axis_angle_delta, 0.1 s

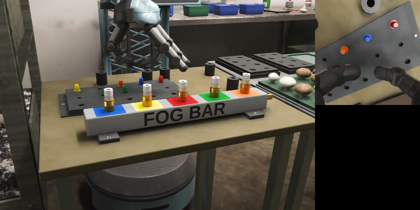R 630 -139 82, 1 0 -100, 45 89 0, 20, tips 0 -23 158, 30 123 159, 0 20 160, -30 124 157. Camera 1384 -299 293, -89 25 -39, 27 96 0

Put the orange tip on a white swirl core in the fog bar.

position: -2.8 -3.4 -1.6; rotation: 0.39 0.70 -0.59 0.6; gripper: 2.0; thumb: 0.0 0.0 0.0; index: 0.0 0.2 -0.1; middle: 0.0 0.1 0.0; ring: 0.0 0.0 0.0
